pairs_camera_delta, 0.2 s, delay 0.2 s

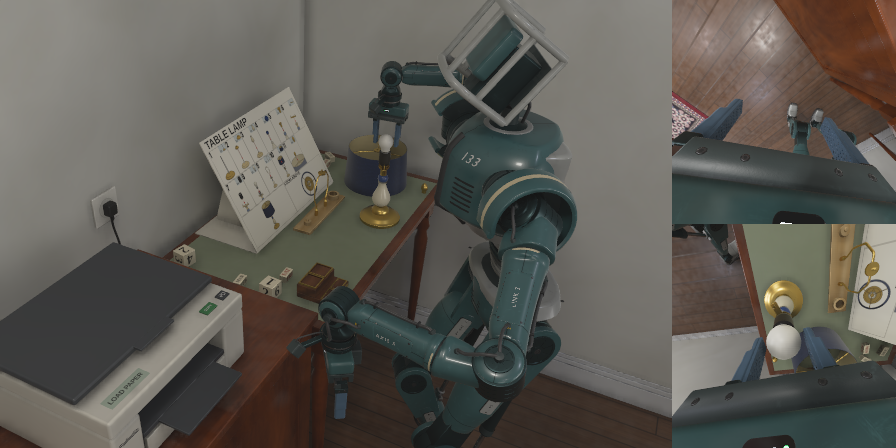R 151 -251 2067, -4 84 54, -94 -22 27, 53. L -1 328 1361, -4 85 53, -13 -53 84, 110. Base. Camera 1885, 4 -84 -54

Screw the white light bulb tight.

R: position x=+0 y=+0 z=+0 rotation rx=+1.7 ry=-40.6 rz=-26.3 grip=-13 | L: position x=+0 y=+0 z=+0 | base forward=+0 left=+0 turn_left=+0.0
